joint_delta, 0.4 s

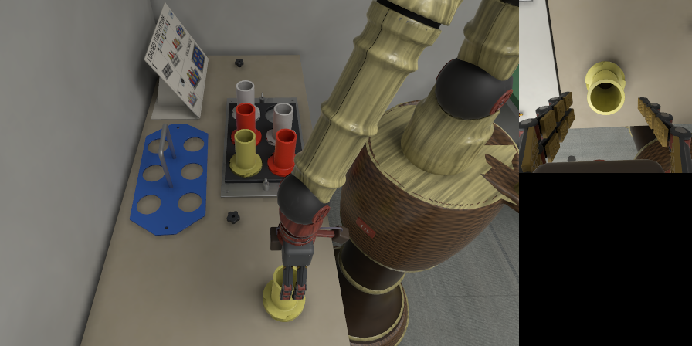R joints 0 6 43 106 -1 24 36, 463 -2 190, 0 -1 -100, -57 -82 1, 95. Torso joints 414. Base. Camera 700 205 895, -38 -51 -77, -81 59 1

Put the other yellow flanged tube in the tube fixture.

R499503500496515498488500 B500500500
